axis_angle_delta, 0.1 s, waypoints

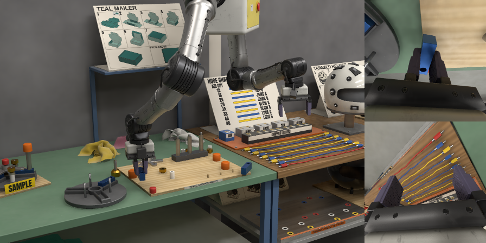R -253 -1 222, -4 -4 -100, 96 26 -5, 94. L 240 367 70, 0 0 -100, -85 -53 0, 19. Base. Camera -420 1914 672, 30 -92 -25, -95 -30 -2

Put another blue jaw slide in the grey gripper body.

right position: 0.1 0.1 0.0
left position: 1.9 3.7 2.7; rotation: -0.01 0.00 1.00 3.6; gripper: 0.0
base: 0.0 0.0 0.0
